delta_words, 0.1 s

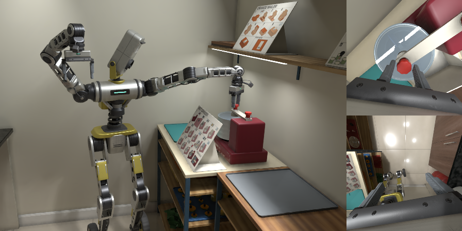R -436 231 1444, 0 100 0, -90 0 -43, 110. L 396 456 1871, 0 100 -1, -62 0 -78, 47. Base. Camera 749, 1 27 96, 100 -2 0

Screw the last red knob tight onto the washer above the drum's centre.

L down 1 ccw 30
